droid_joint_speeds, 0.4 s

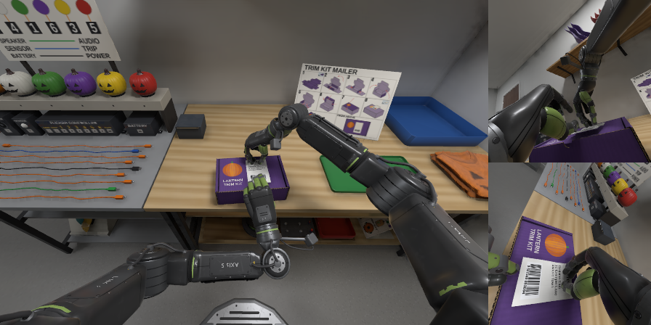R joints 67 21 -63 71 77 -68 -26, 573 -42 93, 0 -5 -100, 39 92 -5, 11, tips 15 34 125, 24 60 126, 6 60 126, -10 40 66, -22 39 59. L joints 33 4 -88 91 -76 -99 101, 456 -51 121, 96 6 -29, -27 -24 -93, 8, tips 16 -30 124, 15 -63 125, 7 -43 74, -10 -41 66, -21 -39 59. Torso joints 404. Base. Head 0 46. Camera 100 -1 574, 69 1 -72, 1 -100 0

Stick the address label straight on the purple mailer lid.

[0.00, 0.00, 0.00, 0.00, 0.00, 0.00, 0.00, 0.81, 0.000, 0.000, 0.000, 0.000, -0.004, 0.000, 0.003, 0.000, -0.003, 0.000, 0.000, 0.000, 0.000, 0.000, 0.000, 0.00, 0.47, 0.08, 0.66, 0.24, 0.05, -0.30, 0.92, 0.000, 0.000, 0.000, 0.000, 0.000, 0.000, 0.000, 0.000, 0.000, 0.000, 0.000, 0.000, 0.000, 0.000, 0.000, 0.001, 0.000, 0.000, 0.000, 0.00, 0.00]
